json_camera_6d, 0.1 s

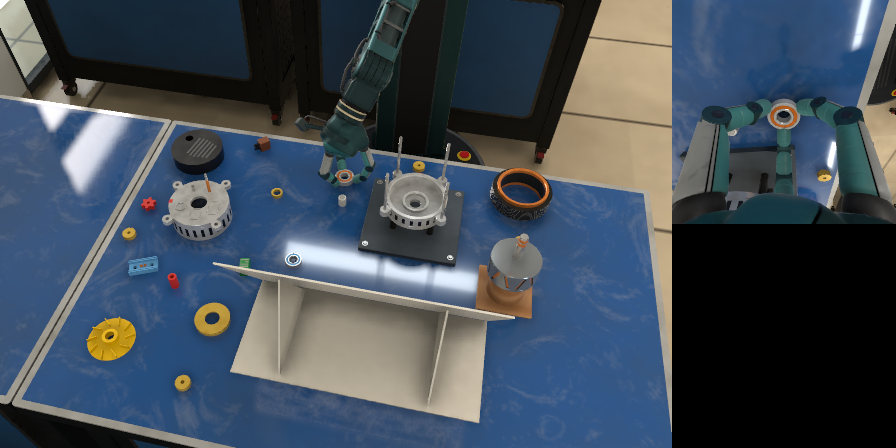R 19 -105 1322, 1 63 78, 74 -53 41, 34, tips 0 -26 152, 22 13 151, -22 13 151. Base. Camera 981, -1 -63 -78
{"arm": {"position": [0.019, -0.105, 1.322], "rotation": [-0.672, -0.570, 0.472, 0.740, -0.529, 0.414], "gripper": 0.034, "thumb": [0.000, -0.026, 0.152], "index": [0.022, 0.013, 0.151], "middle": [-0.022, 0.013, 0.151]}, "base": [0.000, 0.000, 0.000]}

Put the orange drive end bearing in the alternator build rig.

{"arm": {"position": [0.022, -0.128, 1.287], "rotation": [-0.673, -0.569, 0.473, 0.740, -0.529, 0.416], "gripper": 0.019, "thumb": [0.000, -0.014, 0.147], "index": [0.008, 0.005, 0.145], "middle": [-0.008, 0.005, 0.145]}, "base": [0.000, 0.000, 0.000]}
